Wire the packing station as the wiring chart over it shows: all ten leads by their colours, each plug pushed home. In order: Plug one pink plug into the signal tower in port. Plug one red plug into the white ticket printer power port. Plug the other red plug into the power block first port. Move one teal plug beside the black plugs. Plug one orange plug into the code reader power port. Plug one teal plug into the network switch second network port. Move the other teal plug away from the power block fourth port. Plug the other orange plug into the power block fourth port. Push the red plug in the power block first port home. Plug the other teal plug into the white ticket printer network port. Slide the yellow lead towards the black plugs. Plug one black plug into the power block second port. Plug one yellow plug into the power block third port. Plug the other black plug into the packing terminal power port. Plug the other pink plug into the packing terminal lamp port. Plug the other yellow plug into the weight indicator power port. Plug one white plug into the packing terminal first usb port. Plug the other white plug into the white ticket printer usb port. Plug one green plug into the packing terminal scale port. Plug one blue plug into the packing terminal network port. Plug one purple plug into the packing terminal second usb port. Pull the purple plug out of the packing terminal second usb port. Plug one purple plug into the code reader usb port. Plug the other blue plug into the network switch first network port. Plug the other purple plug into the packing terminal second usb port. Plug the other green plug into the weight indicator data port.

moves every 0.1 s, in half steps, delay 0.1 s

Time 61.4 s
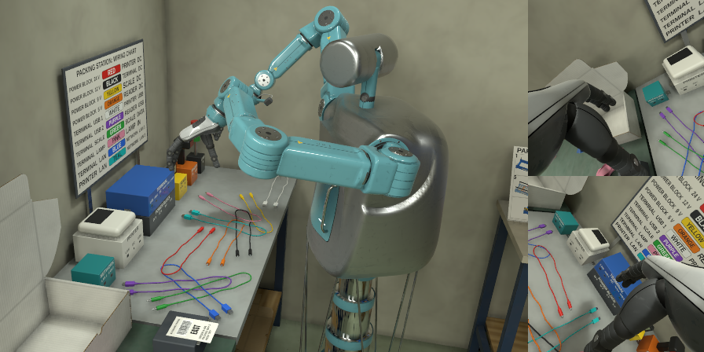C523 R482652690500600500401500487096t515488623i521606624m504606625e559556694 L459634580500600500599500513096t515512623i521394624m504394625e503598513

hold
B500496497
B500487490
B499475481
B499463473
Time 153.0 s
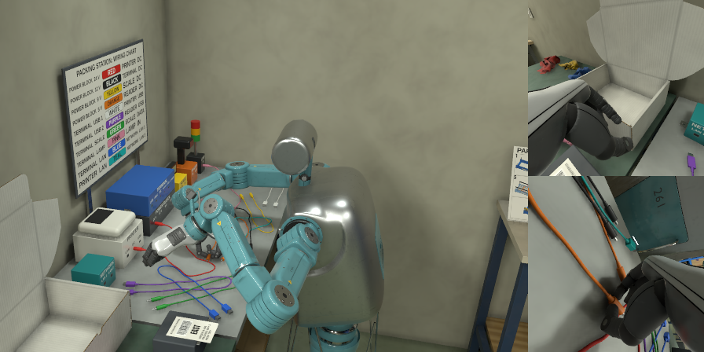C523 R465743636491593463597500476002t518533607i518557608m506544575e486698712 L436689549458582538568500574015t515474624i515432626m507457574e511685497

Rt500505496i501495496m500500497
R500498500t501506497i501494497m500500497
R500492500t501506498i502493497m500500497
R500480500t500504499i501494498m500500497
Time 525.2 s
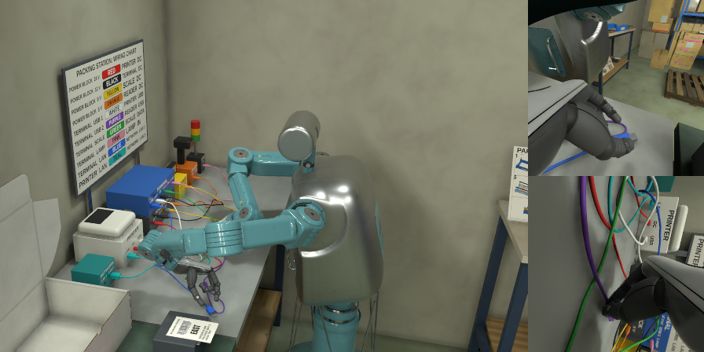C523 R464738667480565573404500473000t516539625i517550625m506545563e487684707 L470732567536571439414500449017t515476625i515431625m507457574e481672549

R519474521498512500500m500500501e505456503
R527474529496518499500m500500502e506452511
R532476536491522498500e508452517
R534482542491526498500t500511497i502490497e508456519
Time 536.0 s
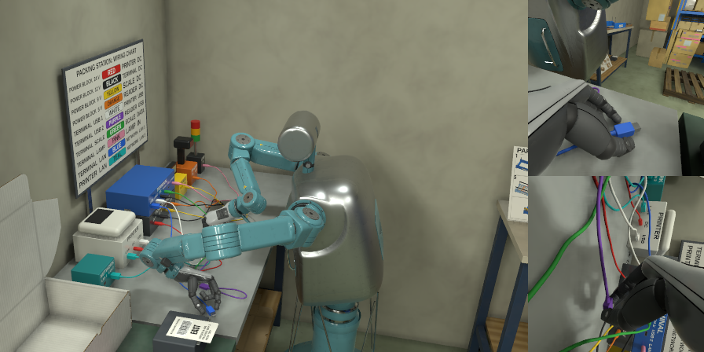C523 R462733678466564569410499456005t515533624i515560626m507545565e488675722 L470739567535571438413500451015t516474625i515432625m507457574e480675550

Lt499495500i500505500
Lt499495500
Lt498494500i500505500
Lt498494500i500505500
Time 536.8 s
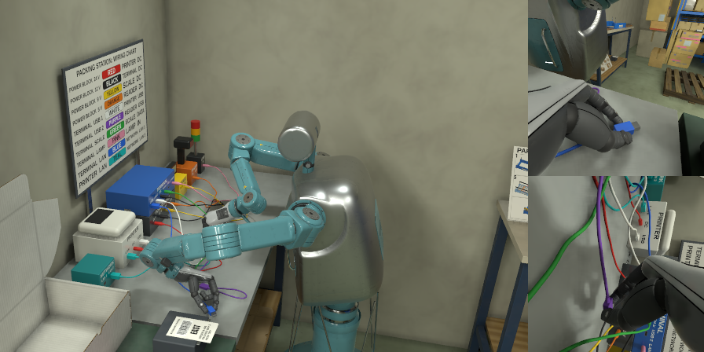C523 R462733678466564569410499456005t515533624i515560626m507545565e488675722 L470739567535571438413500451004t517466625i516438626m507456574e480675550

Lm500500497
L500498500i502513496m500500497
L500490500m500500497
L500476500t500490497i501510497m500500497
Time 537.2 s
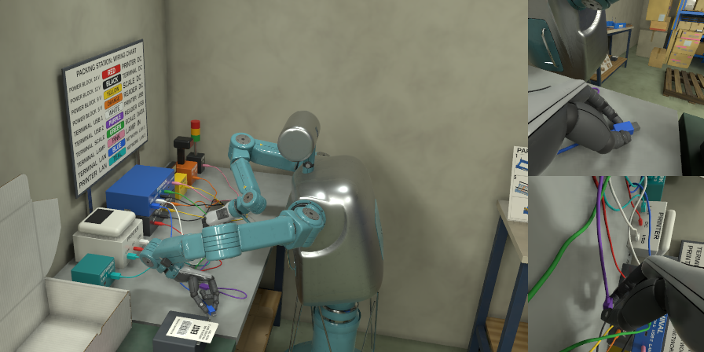C523 R462733678466564569410499456005t515533624i515560626m507545565e488675722 L470739567535571438413500451003t516465624i515438625m507456569e480675550

L500462500t500494498i501507498m500500497
L500466500t500495498i501506498m500500497
hold
Lm500499498
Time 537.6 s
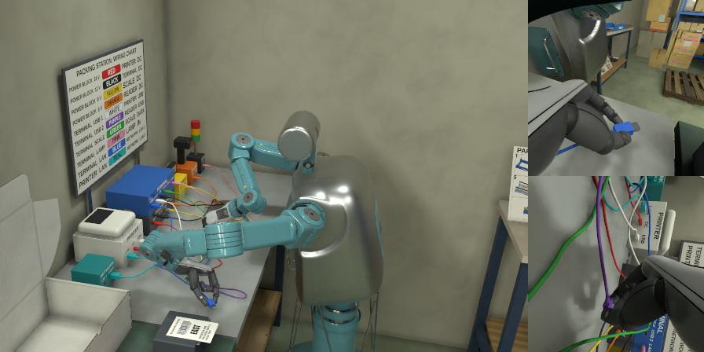C523 R462733678466564569410499456005t515533624i515560626m507545565e488675722 L470733567534571438413500451004t516466624i515438625m507456566e481673549

hold
hold
R501494504 L494496501500504500500
R502488508e505480503 L489492504500510500500
R506482519500502500500e508466510 L479484509500518500500e484478528
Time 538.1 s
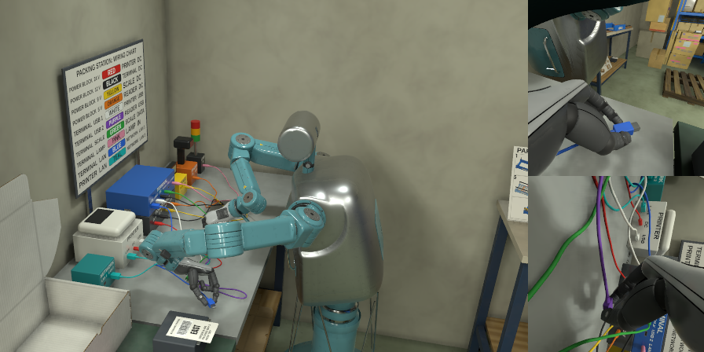C523 R462732678466564569410499456005t515533624i515560626m507545565e488675723 L470732567534571438412500452004t516466624i515438625m507455564e481672549

R511478530502506500500e513454512 L470478511500528500500e477464544
R513476540500510498500e516450519 L462474512500534500500e474456553
R514474544500512498500e518456525 L458472513500538500500e477460556
R514476546500512500500e518462527 L456470514500538500500e483460555
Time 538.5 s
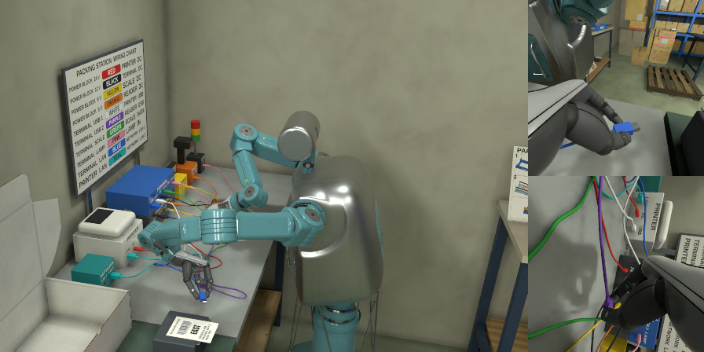C523 R464728684469564570409500460005t515533624i515560626m507545565e491666726 L463728568522571433405500469004t516466624i515438625m507455564e477666557

R514482546502512500500e519462522 L458470513500538500500e487460554
R510486539502510500500e516470517 L458470513500540500500e492466547
R508490527500508500500e511484514 L457470511500540500500e493472542
R505496513 L457472511500538500500e497474535
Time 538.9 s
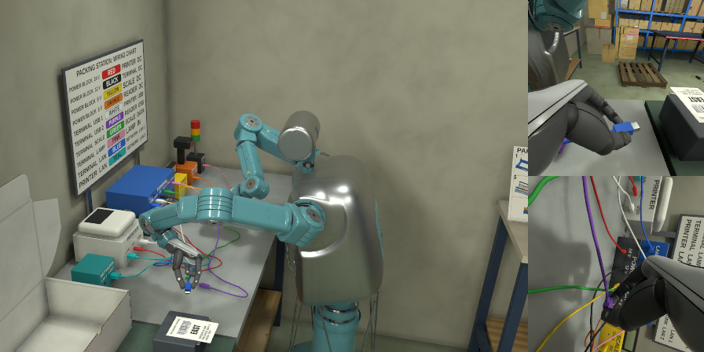C523 R467724693475564573406500467005t515533624i515560626m507545565e495658731 L454722571502571430400500497004t516466624i515438625m507455564e474658568

R501498506500502500500 L455470512500538500500e500476531
L457470511500540500500e501480524
L457470511500540500500e504480520
L457470511500538500500
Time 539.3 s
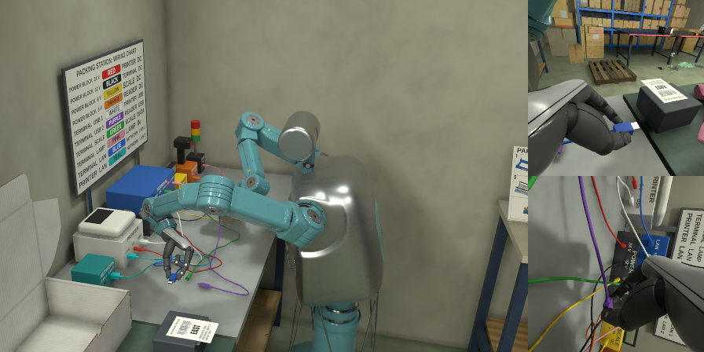C523 R468723695476564573405500469005t515533624i515560626m507545565e495658732 L443716574483571432403501525004t516466624i515438625m507455564e474653574

L457470511500538500500
L455470510500538502500
L457472509498540502500
L467474507498540500500
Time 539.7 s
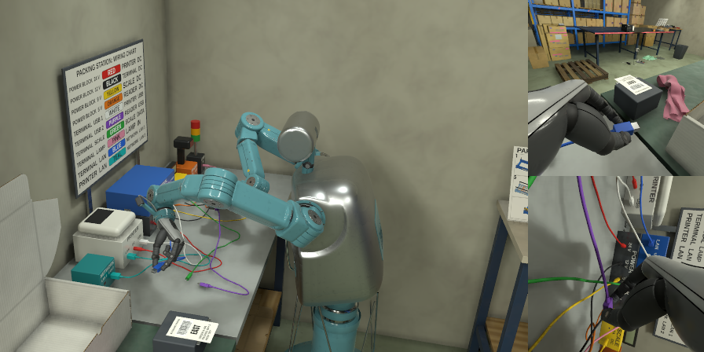C523 R468723695476564573405500469005t515533624i515560626m507545565e495658732 L433709576465571439414501551004t516466624i515438625m507455564e476649577

L480478504500538500500t502494499m500500501
L496488501500538500500
L508500498500538500500
L502514500500538500500t500493499e516502460
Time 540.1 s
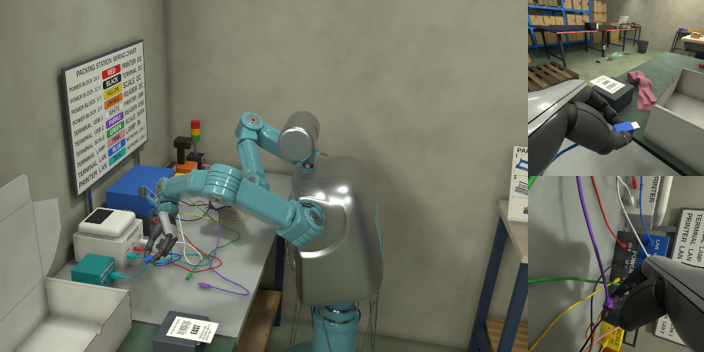C523 R468723695476564573405500469005t515533624i515560626m507545565e495658732 L428705577449571451432501573004t517466624i515438625m507455565e479646573

L486526503500538500500t500492498i501508498m499500499e506518460
L472536504500538500500e496534462
L464540506500538500500t500494498i501506498e494540462
L460538506500538500500e495542460
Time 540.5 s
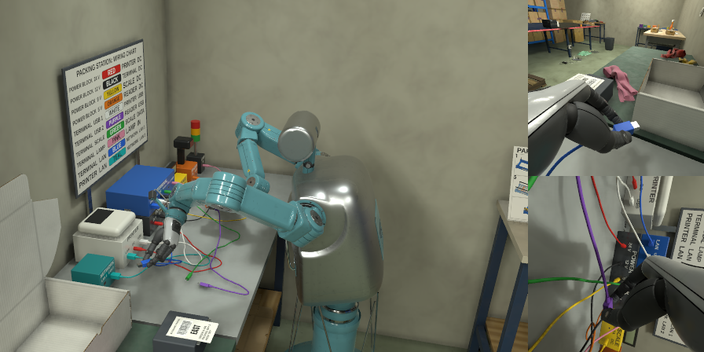C523 R468723695476564573405500469005t515533624i515560626m507545565e495658732 L424711579436571470458501591004t517466625i515438625m506455564e481651564

L460538506500540500500t500493498i501507498e497546460
L460538506500540500500t500491498i501508498e499554457
L460538506500538500500t500490497i501510497m500500499e503554456
L460538505502538502500t501489497i502511497e507554458
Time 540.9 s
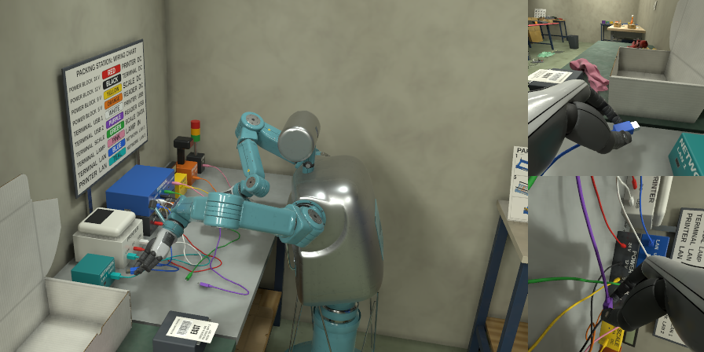C523 R468723695476564573405500469005t515533624i515560626m507545565e495658732 L417718581431571487482501598004t516466625i515438625m506455564e480659557

L458540505502540502500t501488496i502513496e509560457
Re498500500 L460540505500536500500t501487496i502514496e508558463
L460542505500530500500m500500499e506558472
R500500500 L466536505500522502500i502513496
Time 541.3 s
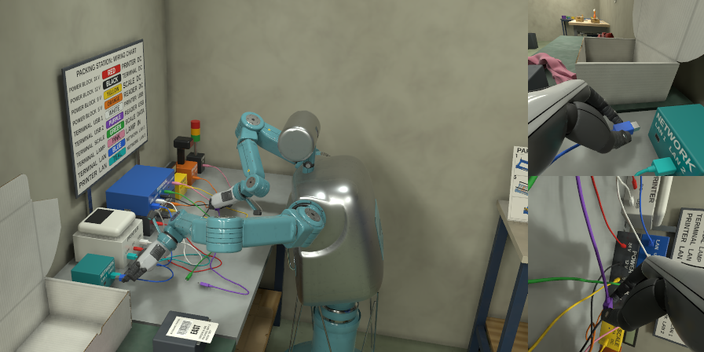C523 R468723695476564573405500469005t515533624i515560626m507545565e495658732 L407727583430571508512501599003t516465624i515439625m506455563e481673548

L474530504500514502500
L484516501t501488496i502512496
L494508501t501492498i501508498
Lt501495498i501506498m500500501
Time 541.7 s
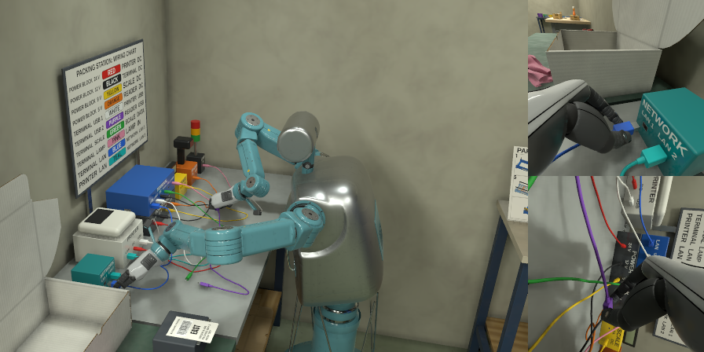C523 R468723695476564573405500469005t515533624i515560626m507545565e495658732 L402732584431571514521501598003t516465625i515439625m506455563e481676548

hold
Lt500494498m500500502
hold
L494502501
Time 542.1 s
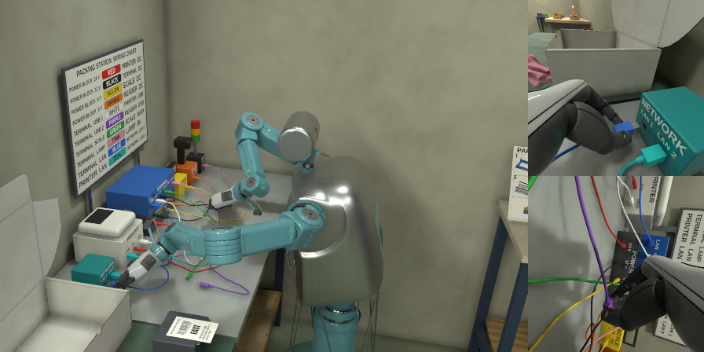C523 R468723695476564573405500469005t515533624i515560626m507545565e495658732 L402732584431571514521501598004t517466624i515439625m506455564e481676548

L489504504
L489504504
L493502504
L494498501
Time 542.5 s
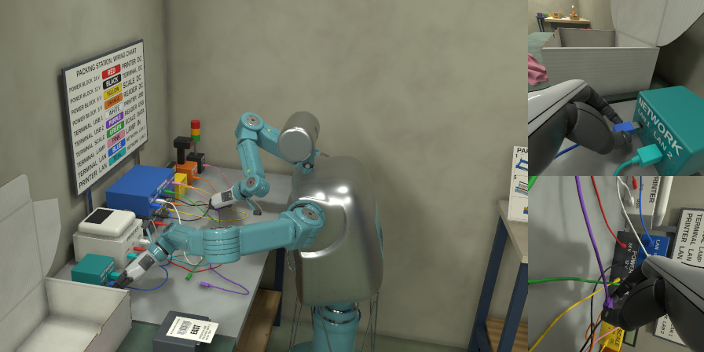C523 R468723695476564573405500469005t515533624i515560626m507545565e495658732 L400733585431571514521501598004t516466624i515438625m506455564e479677550

L494498501500502500500
L494500501498504500500
L494500499497504503500
hold
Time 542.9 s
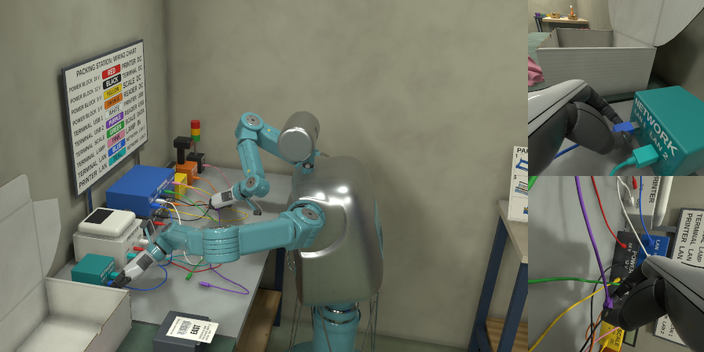C523 R468723695476564573405500469005t515533624i515560626m507545565e495658732 L399733585431571514522502597004t516466624i515438625m506455564e479677550

hold
Lt502492498i501508498
L497502503500498500500t502485495i502515495m500500501
L493502506500490500500t503475490i504524490
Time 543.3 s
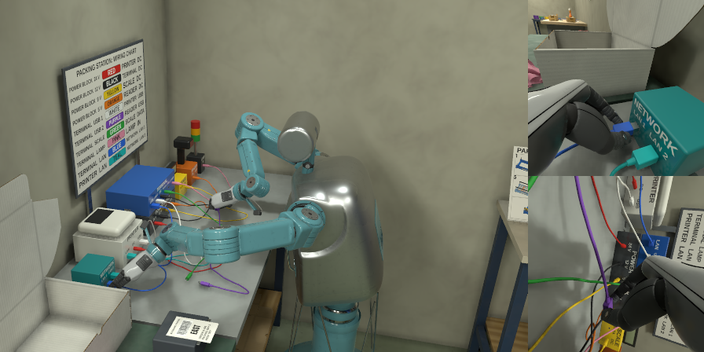C523 R468723695476564573405500469005t515533624i515560626m507545565e495658732 L399733585430570514523503597004t516466624i515438625m506455564e479677550

L489502506500488500500t505465483i507534482
L487502507500490500500t506462480i507537479m500500499
L485500507500494500500i506538478m500500498
L485502505500496500500t507464481
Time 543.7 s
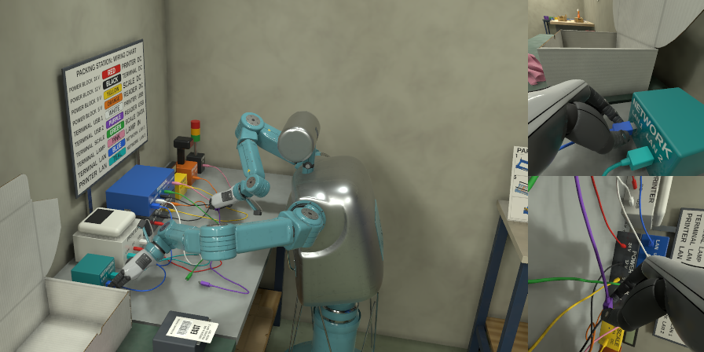C523 R468723695476564573405500469005t515533624i515560626m507545565e495658732 L398733585429570510516503599002t515464624i516439625m506455565e477677553

L483502506500496500500i508538479
L481502508500496500500
L477502509500496500500
L475504509500496502500t507464480i508538479
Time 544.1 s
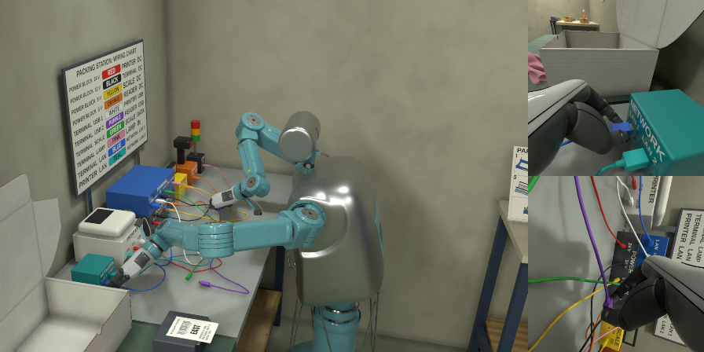C523 R468723695476564573405500469005t515533624i515560626m507545565e495658732 L397733586430571507512503599001t513463623i515438625m506455563e475676555

L477504507
hold
L484504503500500500500
hold
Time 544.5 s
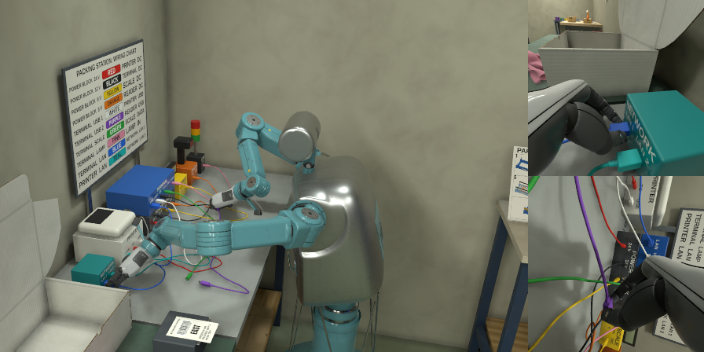C523 R468723695476564573405500469005t515533624i515560626m507545565e495658732 L395733586429570505510503599000t511462623i515438625m506455563e474677557

hold
L488506503t507473487i506530486
L492506502t502490497i502511497
L496506501t500501500i500499500
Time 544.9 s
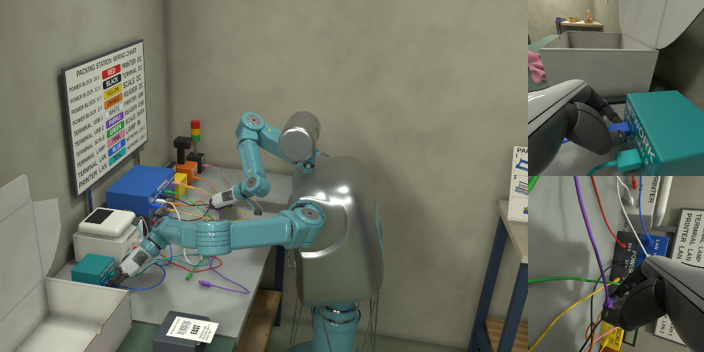C523 R468723695476564573405500469005t515533624i515560626m507545565e495658732 L395733586429571505509503600001t511462623i515437625m506455563e474677558

L498504500t500501500i500499500
L502494500t500502500i500499500
L506478499t500502500i500499500
L510454498t501507500i500496499m500500502
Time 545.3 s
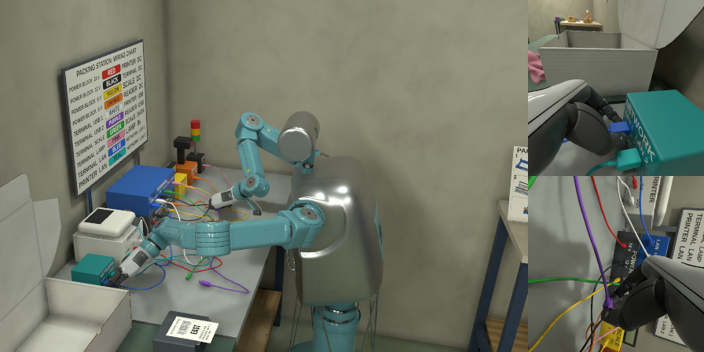C523 R468723695476564573405500469005t515533624i515560626m507545565e495658732 L395732587429571505510503599004t511464623i515435626m506455563e474676557

Rt500507498i502492497 L514444497t503510501i500494500m500501505
L514462499502494498500i500497500m500501504
L514484499501488494500t503505501m500501507
L516496501500480490500m500500506
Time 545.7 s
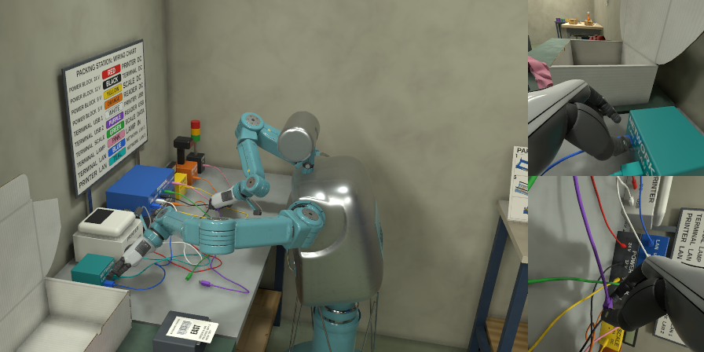C523 R468723695476564573405500469005t514532624i516560626m507545565e495658732 L398723586429571504509502600015t513473624i515430626m506456567e476673555

L525498501499472486500i500501500
L531500502500468482500e481486537
L533498501502466481500m500500502
L533498501504464481500
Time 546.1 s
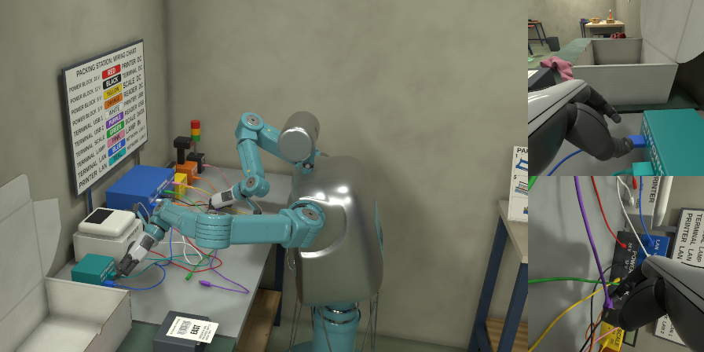C523 R468723695476564573405500469005t514532624i517560625m507545565e495658732 L403723586437577492490502600017t515475624i515431626m506457573e473671560

L533500501506464480500e486490532
L531500500506464480500e489482533
L531498500506464482500e492480530
L531498500509464484500e494480528
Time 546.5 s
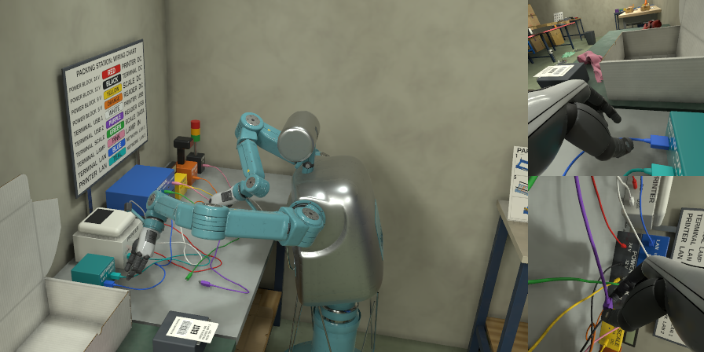C523 R468723695476564573405500469005t514532624i517560625m507545565e495658732 L411723585452586481465502594016t515475624i515431626m506457574e471668567

L532498497509464484500e495484524
L532498497511464483500e496490517
Rt502508498i500493498 L532500495511466483500e498496509
L532498497513466485500e498500502
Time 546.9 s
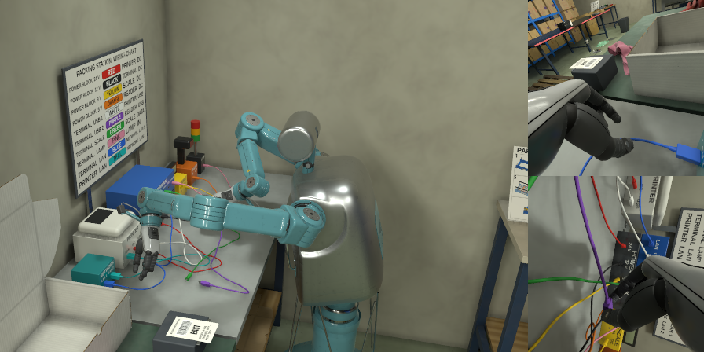C523 R468723695476564573405500469005t514532624i516560625m507545565e495658732 L419723585470593476439501579016t515475624i515431626m506457574e470665572

L532498495514464487500e502494500
L532500495514464487500e502492500
L532500495514466487500e505492493
L532498495516466488500e507494486
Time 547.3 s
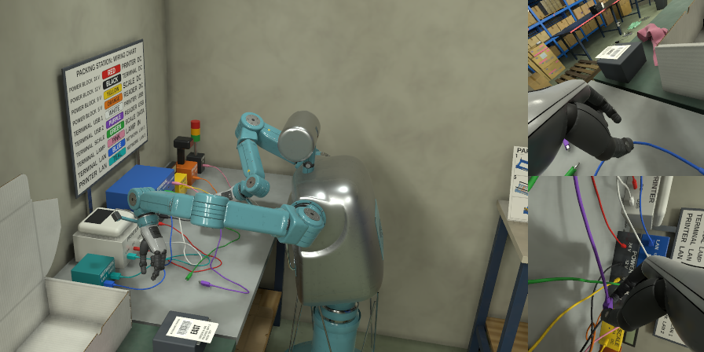C523 R468723695476564573405500469005t515532624i516560626m507545565e495658732 L426723584484596479423501564016t515475624i515431626m506457574e470664571

Re502498502 L532500495516466490500e509494484
L520502498509478494500
hold
hold
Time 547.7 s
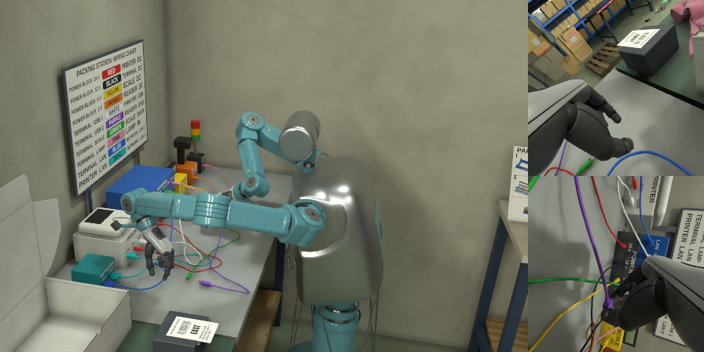C523 R468723695476564573405500469005t515533624i516560626m507545565e495658732 L432723583494599486411501545016t515475624i515431626m506457574e472663569

hold
L514500499507486496500
L527502500515472495500
L535502499519464494500
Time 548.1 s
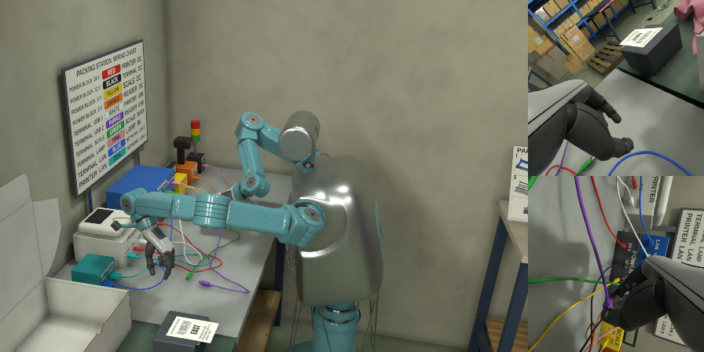C523 R468723695476564573405500469005t515533624i516560626m507545565e495658732 L433723584496599488409501542016t515475624i515431626m506457574e472663568

L535502501519464494500
L535500503518464496500
L535502503518466496500
L535502501520466498500
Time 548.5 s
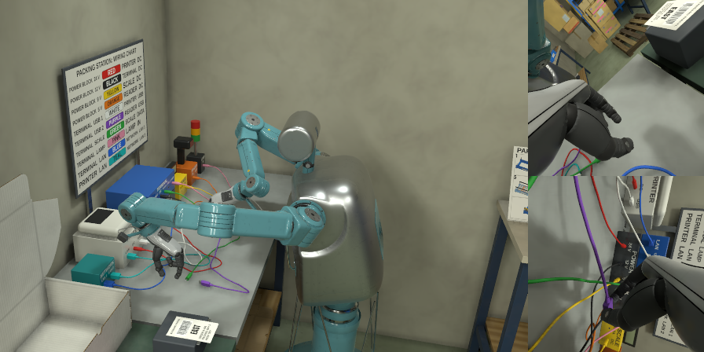C523 R468723695476564573405500469005t515533624i516560626m507545565e495658732 L441723584501600501402500517016t515475624i515431626m506457574e476665559

L535502501520464500500
L537502500520464500500
L537502502519464502500e549514444
L537502502519466502500e553522444
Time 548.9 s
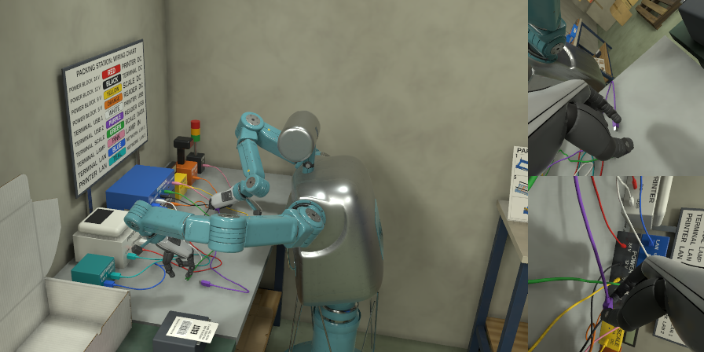C523 R468723695476564573405500469005t515533624i516560626m507545565e495658732 L448723585499599515400500492016t515475624i515431626m506457574e484668547

L537502502519466504500e559538440
L539502500519466504500e567546441
L539504502518464506500
L540502504518464506500
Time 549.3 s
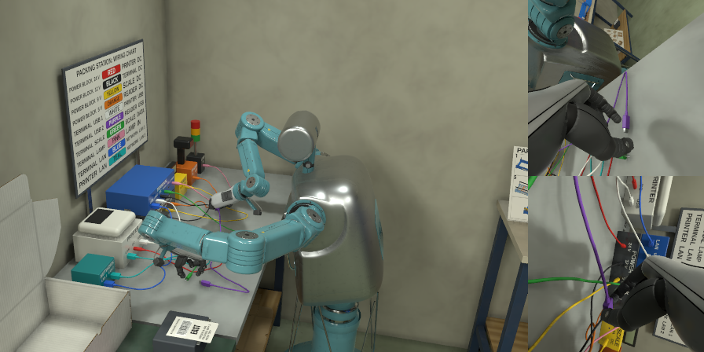C523 R468723695476564573405500469005t515533624i516560626m507545565e495658732 L456724586490596527406500466016t515475624i515431626m506457574e497675535

L540502504518466508500
L539502502517466511500
L539504502517466511500
L540504504515466511500
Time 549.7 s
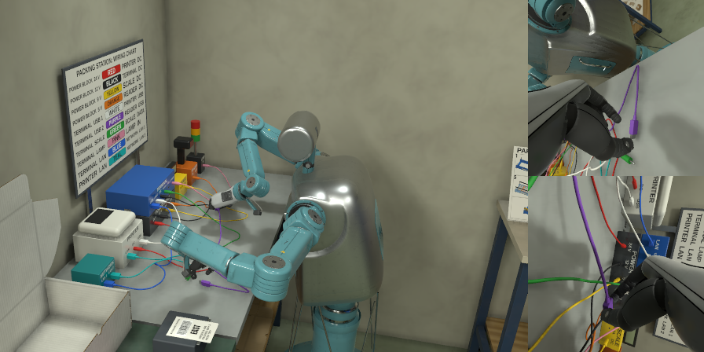C523 R468723695476564573405500469005t515533624i516560626m507545565e495658732 L464724587476591534418500443016t515475624i515431626m506457574e513687526

L536504507515466511500
L525508511513466514500
L514512515513466514500
L501516522511466514500
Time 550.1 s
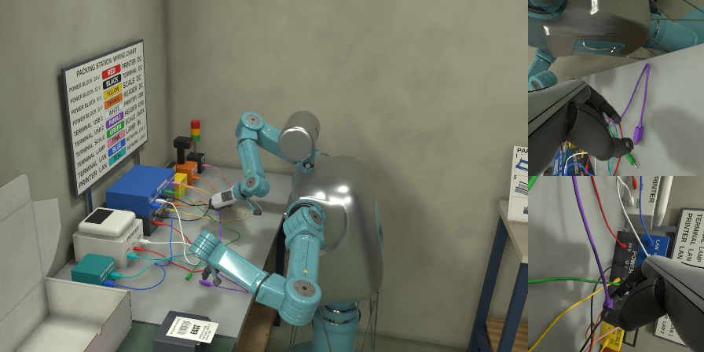C523 R468723695476564573405500469005t515533624i516560626m507545565e495658732 L470725589459584535435500424016t515475624i515431626m506457574e531701523

L491518526509466514500
L487522525509468514500
L489526523507472515500
L493524516504480509500
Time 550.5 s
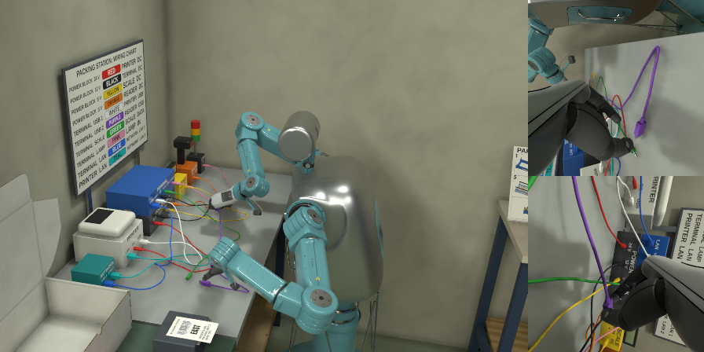C523 R468723695476564573405500469005t515533624i516560626m507545565e495658732 L469729593442577528456500410016t515475624i515431626m506457574e541707524

L496520509503490505500
L498512502
L500506500500498502500
hold
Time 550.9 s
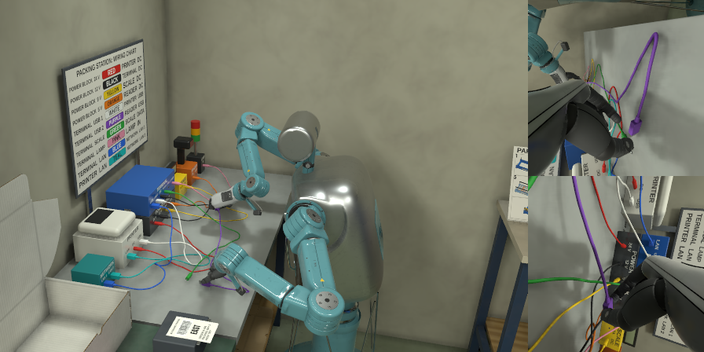C523 R468723695476564573405500469005t515533624i516560626m507545565e495658732 L467733596436573524465500406016t515475624i515431626m506457574e545709525

L500500500500500500500
hold
L497504505499500494500
L493510508496500491500
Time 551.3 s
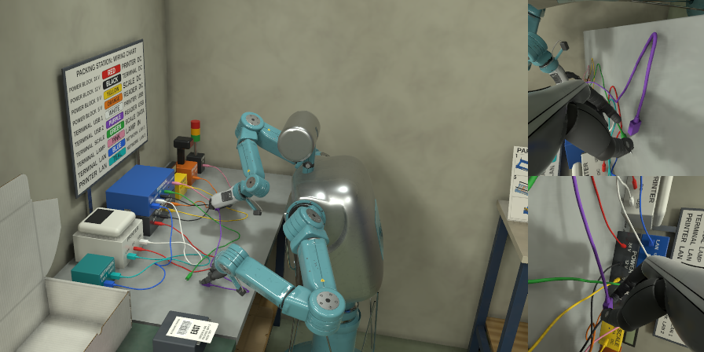C523 R468723695476564573405500469005t515533624i516560626m507545565e495658732 L467733595436573524465500406016t515475624i515431626m506457574e546709525

L494514510496500491500
L501516512496500491500
L505512513
Rt500508498i501493499 L505506515
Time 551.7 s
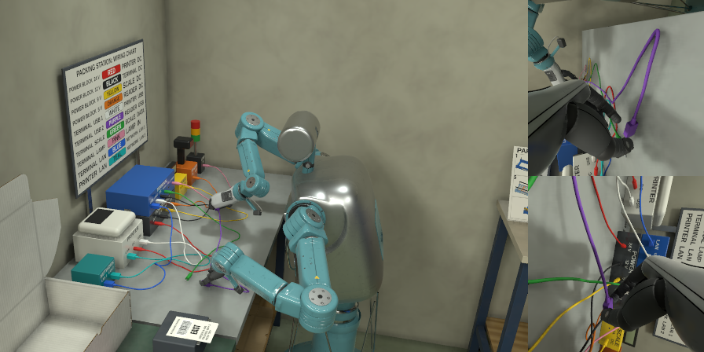C523 R468723695476564573405500469005t515533624i516560626m507545565e495658732 L467736597441577522465500406016t515475624i515431626m506457574e541705524

L505502515
L507500515
L507498515
L505498515
